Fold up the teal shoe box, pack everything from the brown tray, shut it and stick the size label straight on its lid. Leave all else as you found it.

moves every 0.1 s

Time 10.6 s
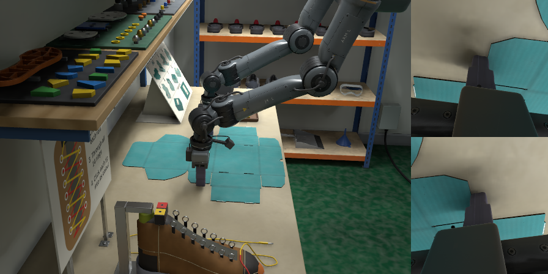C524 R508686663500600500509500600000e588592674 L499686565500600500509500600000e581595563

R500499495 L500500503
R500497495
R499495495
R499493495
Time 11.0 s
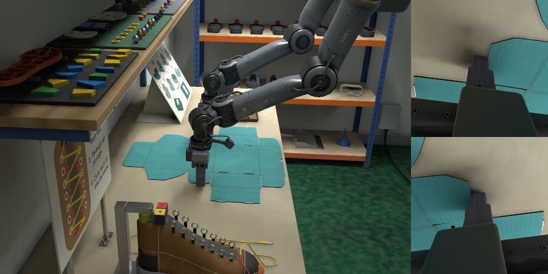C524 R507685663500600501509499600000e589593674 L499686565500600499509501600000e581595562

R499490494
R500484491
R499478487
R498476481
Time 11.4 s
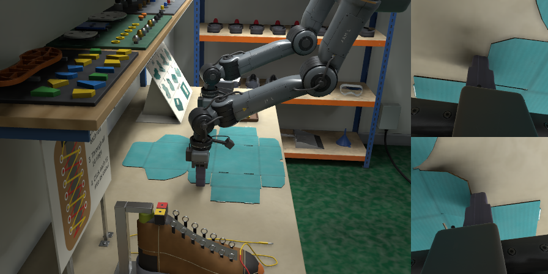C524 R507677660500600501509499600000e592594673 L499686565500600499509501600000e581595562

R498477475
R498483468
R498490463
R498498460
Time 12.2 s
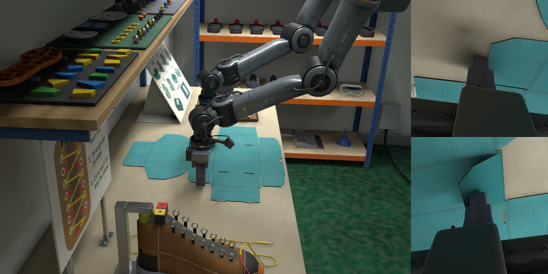C524 R505678632500600500509500600000e584589661 L499686566500600500509500600000e581595563

R499525488e479487492
R500519495e483489497
R500512498
R500506499
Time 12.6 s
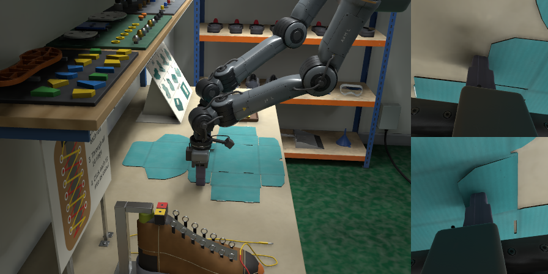C524 R504684630500600500509500600000e577584659 L499686566500600500509500600000e581595563

R501504501
R502491508
R502475517
R503475530
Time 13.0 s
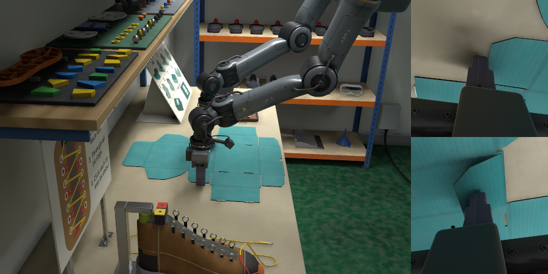C524 R505677634500600500509500600000e583588662 L499686566500600500509500600000e581595563

R504489541
R503508535
R501525516
R500527502
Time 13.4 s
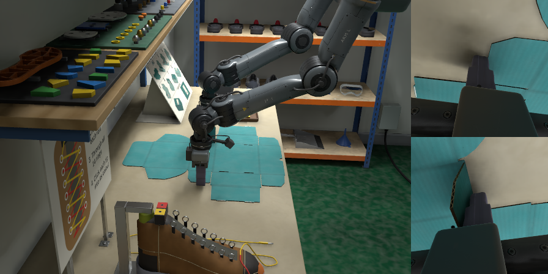C524 R506683646500600500509500600000e586591668 L499686566500600500509500600000e581595563

R500518498
R500509499 L501501502
L501500505
L501500507
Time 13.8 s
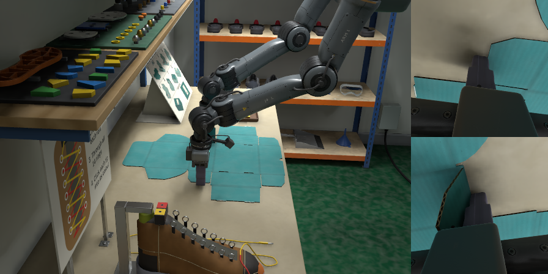C524 R506687646500600500509500600000e583589667 L499686566500600500509500600000e581595563

hold
L501499506
L501497505
L501494505
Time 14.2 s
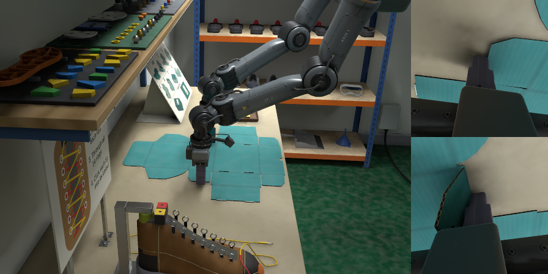C524 R506687646500600500509500600000e583589668 L499685567500600499508501600000e582595563

L501491506
L501487509
L501481512
L502478517
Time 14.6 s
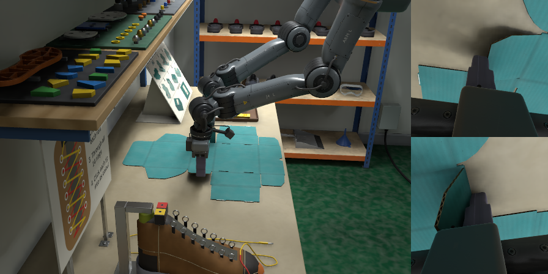C524 R506687646500600501509499600000e583589668 L499678569500600499508501600000e584596562

L503477522
L504481529
L504487535
L505496541
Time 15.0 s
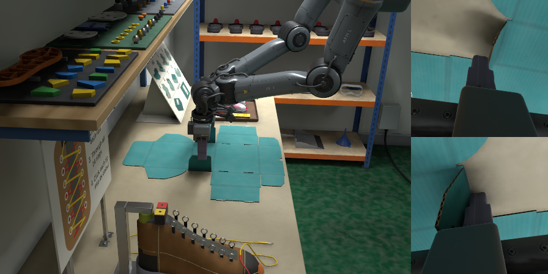C524 R506687646500600501509499600000e583589668 L500670581500600500509500600000e586596563

L504503541
L504511536
L503520532
L502526524
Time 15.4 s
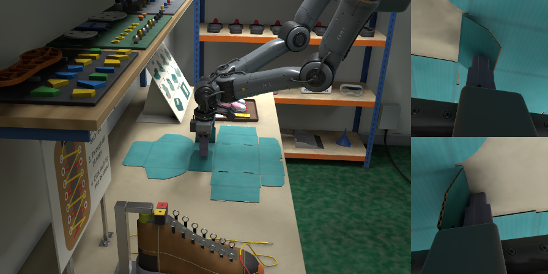C524 R506687646500600500509500600000e583589667 L502677597500600500509500600000e583594571

L502527515
L501522507
L501514503e494498501
R502490507 L499495494
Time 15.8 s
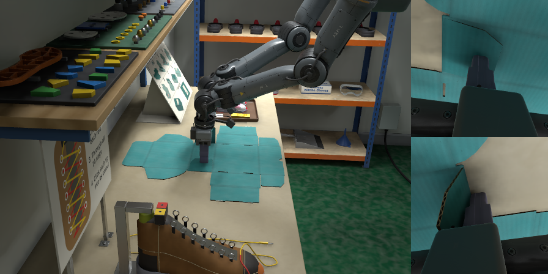C524 R506686645500600500509500600000e583589667 L502683599500600500509500600000e579592574

R505473518 L500475482
R516469525 L501464469
R530476523 L502467460
R542486517 L513476454
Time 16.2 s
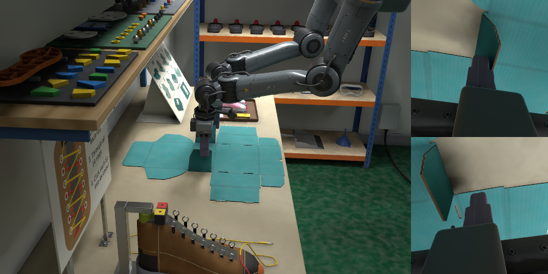C524 R515674655500600500509500600000e598596673 L502670585499600500509500600000e587596566

R548494511 L529484454
R551499508 L547492458
R551500508 L559499465
R550500508 L565503471
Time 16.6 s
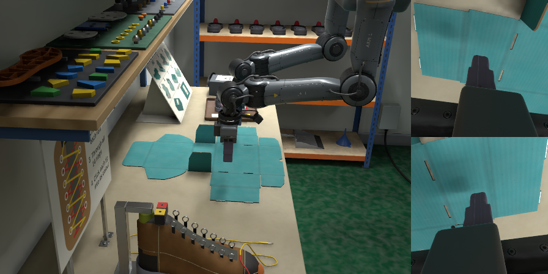C524 R537673658500600500509500600000e621600677 L524667568500600501509499600000e608600556

R550499508 L565504473
R550499508 L561508477
R549500508 L556515484
R535500506 L539514491
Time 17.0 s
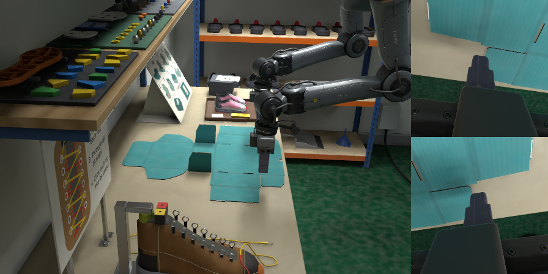C524 R559673661500600500509500600000e642598682 L549672559500600501509499600000e634596555

R515500502 L516507496
hold
L498499499
hold
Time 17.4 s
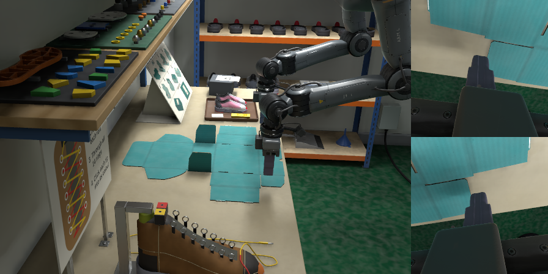C524 R560673661500600500509500600000e645597683 L551673559500600500509500600000e638595556

hold
R500515500 L499515501
R500529499 L498529502
R500530499 L499530503
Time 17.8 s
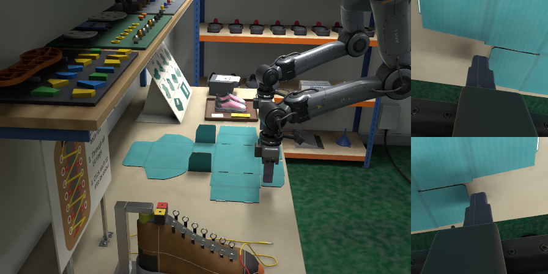C524 R560681661500600500509500600000e643597683 L551681559500600500509500600000e636595558

R499524498 L500524503
R500515498 L501515501
R500507497 L500507502
R500502493 L500502504
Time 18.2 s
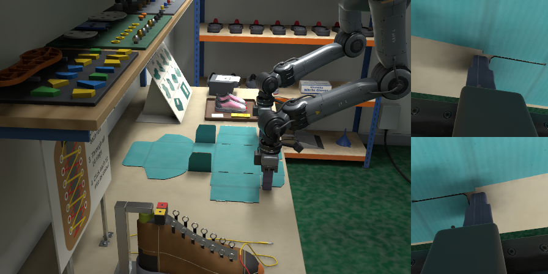C524 R560686660500600500509500600000e640598684 L551686560500600500509500600000e634596560

R499500489 L500501505
R499500491 L500501504
hold
R500498495
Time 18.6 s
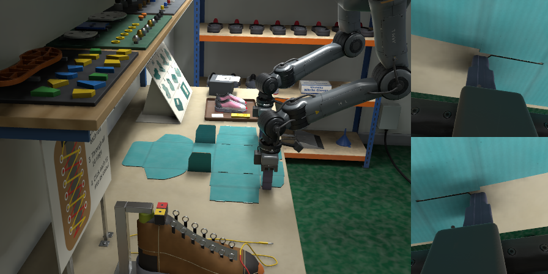C524 R560686658500600501509499600000e639598684 L551686560500600500509500600000e634596560

R500496495
R499492494
R499488493
R499483490
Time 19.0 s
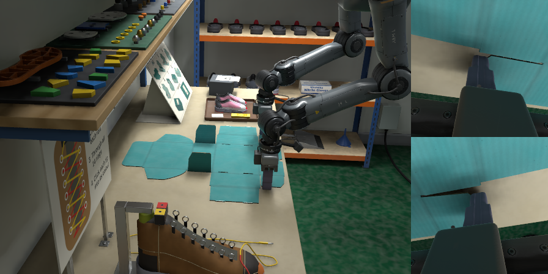C524 R560682658500600501509499600000e640598684 L551686560500600499509501600000e634596560

R499479486
R498476480
R498477474
R497482467
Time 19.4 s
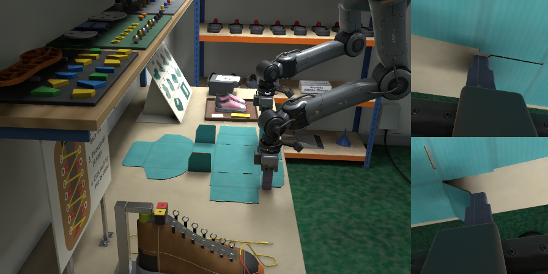C524 R559672651500600502509498600000e641598684 L551686560500600499509501600000e634596560

R497489462
R497498461
R497505462
R497514465
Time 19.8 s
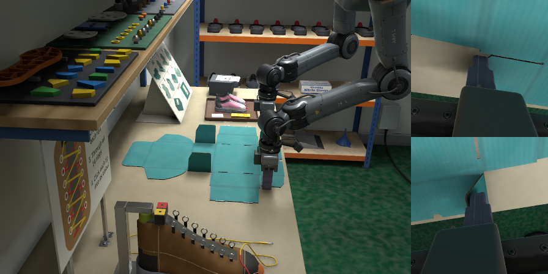C524 R558672635500600500509500600000e633599682 L551686561500600500509500600000e634596560

R497522471
R498526480
R499526489
R500520495
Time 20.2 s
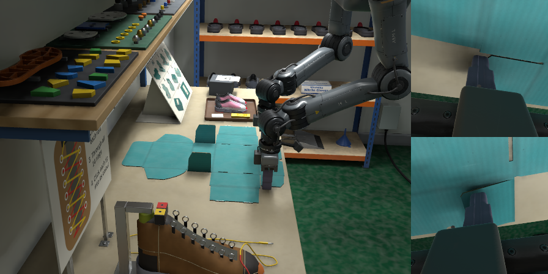C524 R557683625500600500509500600000e626600677 L551686561500600500509500600000e634596560

R500512499
hold
R501503502
R502487511
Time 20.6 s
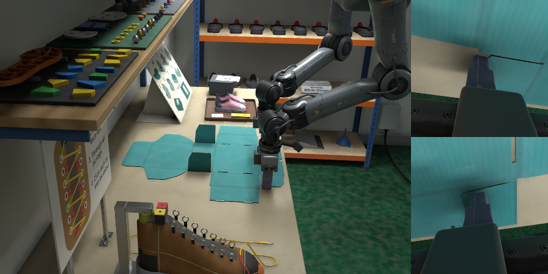C524 R557683625500600500509500600000e626600676 L551686561500600500509500600000e634596560

R503472524
R503477537
R503495542
R502515528
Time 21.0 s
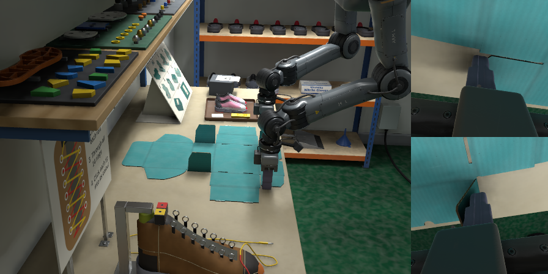C524 R558677640500600500509500600000e634599682 L551686561500600500509500600000e634596560

R501528510
R499524500e490501502
R500514499e492501502 L500501502500500500500
R500506500 L500501504
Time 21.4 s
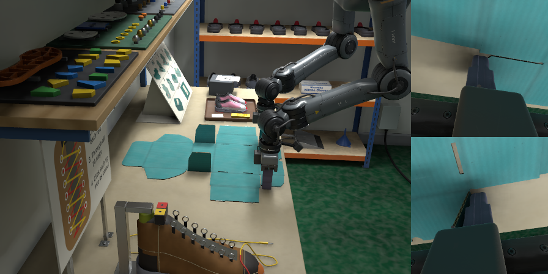C524 R558686641500600500509500600000e632599682 L551686561500600500509500600000e634596560

L501500507
L501500508
R500501499
L500498505
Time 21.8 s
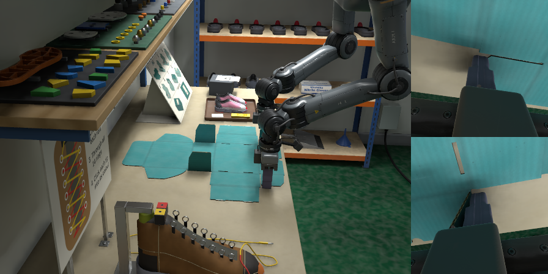C524 R558686641500600501509499600000e632599682 L551686562500600499509501600000e634596559

L500496505
L501493506
L501489507
L501484510
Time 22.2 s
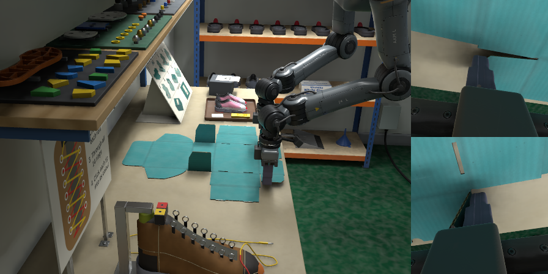C524 R558686641500600501509499600000e632599683 L551682563500600499509501600000e635596558

L501479513
L501476518
L502477524
L503482532
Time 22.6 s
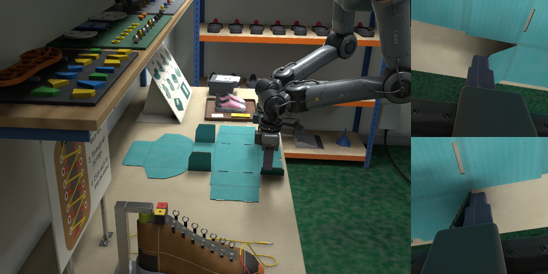C524 R558686641500600501509499600000e632599683 L552672569500600499509501600000e636595551

L503489538
L504500543
L504508542
L503514536
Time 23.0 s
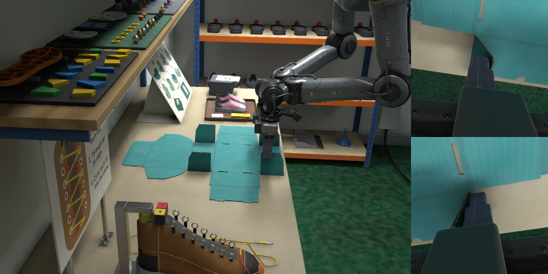C524 R558687641500600500509500600000e632599682 L553671585500600499509501600000e630597547

L503522530
L502526521
L501526512
L501519505
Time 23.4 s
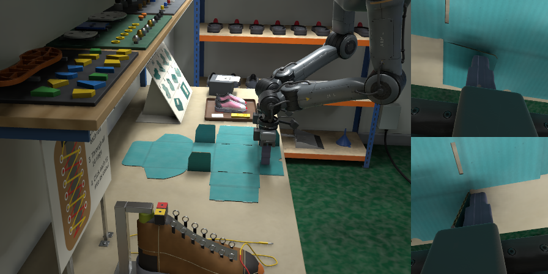C524 R558687641500600500509500600000e632599682 L554683595500600500509500600000e627598555

R501497500500498500500 L501508500
R506482508500487500500 L499486490
R513466516500474500500 L496466481
R522468511500465500500 L488457477
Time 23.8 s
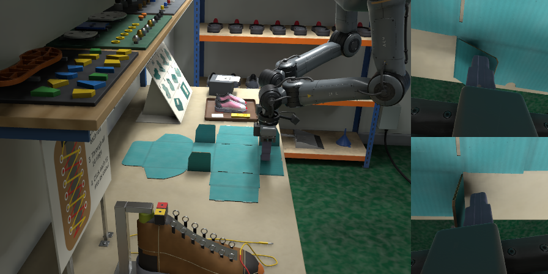C524 R562677645500600500482500598000e637598686 L553674590500600500509500600000e628598551

R529476502500459500500 L477459479
R531480498500457500500 L463472486
R531482498500457499500 L453487492
R526485494500457499500 L448496498
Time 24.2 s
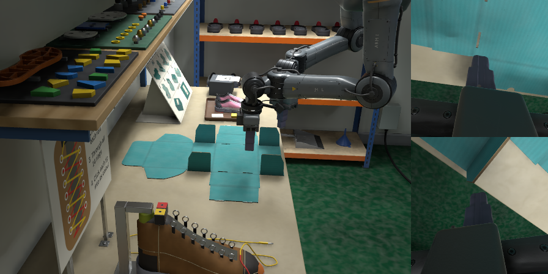C524 R576668644500600500426500567000e645595695 L535664585500600500509500600000e619599549

R521489487500456500500 L451500499
R514493482500457500500 L470500500
R510496481500460499500 L491500500
R506498486500475499500
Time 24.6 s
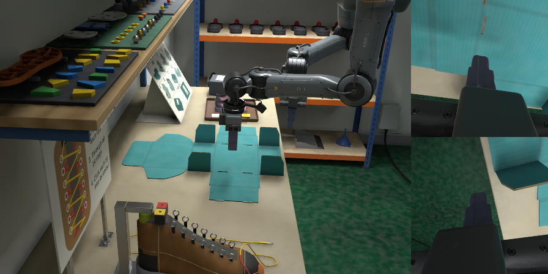C524 R582665636500600500401500511000e642595697 L525664585500600500509500600000e607600555

hold
hold
hold
R501509499 L499512500500500500540
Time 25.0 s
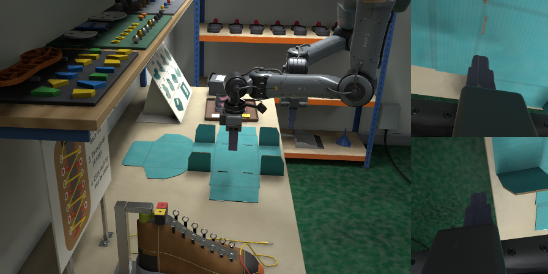C524 R582666636500600500400500509000e642596696 L525665585500600500509500600000e608600555

R500517499 L499524501500501500540
R498519501 L499527503500501500540
R499519500 L499525501500500500540
R499517500 L500523500500500500540
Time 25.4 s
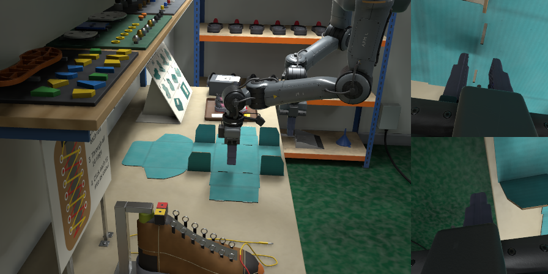C524 R581674636500600500400500509000e634595701 L524677585501600500510500600038e607600560

R497515501 L500521501500500501540
R496513501 L500519501500500501530
R495511501 L500517500e496499510
R495511500 L500513500
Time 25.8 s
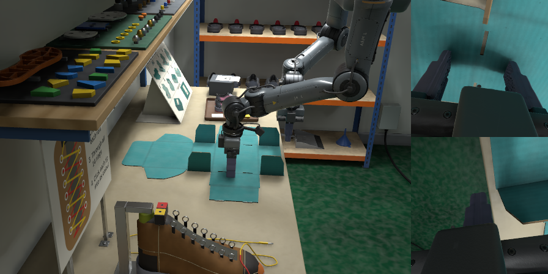C524 R579680636500600500400500509000e630596702 L524685586500600500510500600075e606599564

R494509500 L500510501
R493503500 L500508499
R490496501 L500511499
R489488501
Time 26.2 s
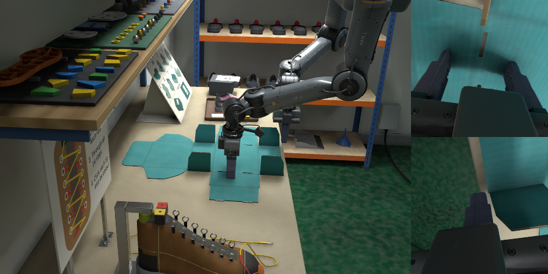C524 R576680636500600500400500509000e628596701 L524686586500600500510500600075e605599566

R490483501
R490481502
R488480502 L500511499
R484481502
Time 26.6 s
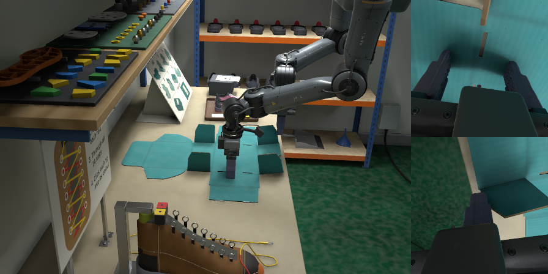C524 R571672637500600500400500509000e632597695 L524686586500600500509500600075e605599566

R481482502
R479484503
R477486503500501501500
R476490503
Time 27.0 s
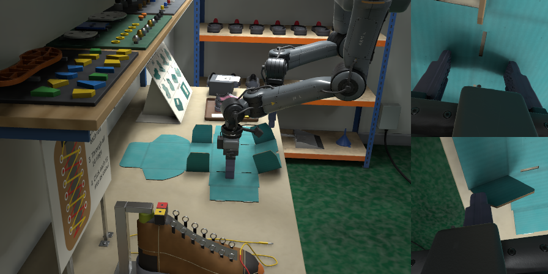C524 R563665638500600500400501510000e633599684 L523686586500600500509500600075e604599566

R475493502
R474496503
R473500503
R474504504
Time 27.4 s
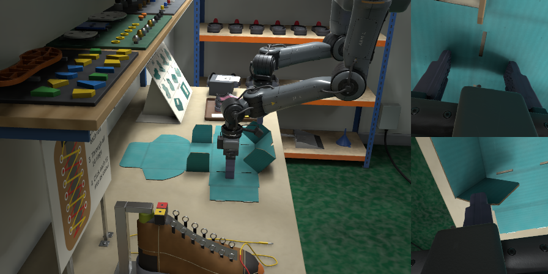C524 R553663638500600500401500510000e628600677 L523686586500600500509500600075e605599566

R476507504 L504511499500502501500
R482510503 L504511499501502506500
R488512503 L505510499501502513500
R492512503 L506510499501502517500
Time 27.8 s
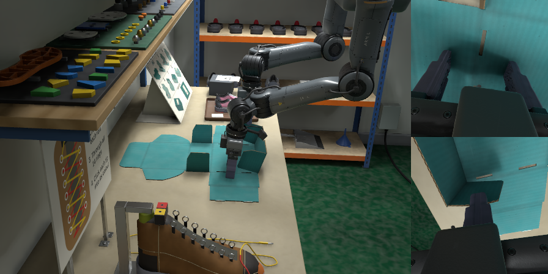C524 R543664639499600500401499510000e619600677 L523685586490600501509500600075e610599566

R495511502 L507510498502501518500
R500509502 L508511498501501517500
L510512498501501515500
L512512499501501510500
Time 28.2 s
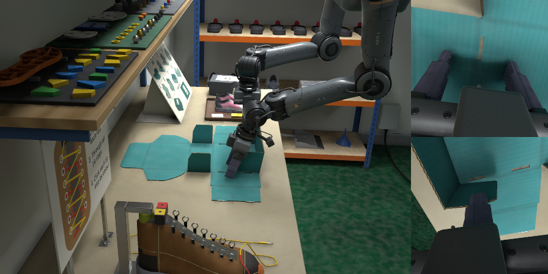C524 R540665640499600500401499510000e616600677 L523684585466594503510500600075e622598566

hold
hold
R501506501
R496506501
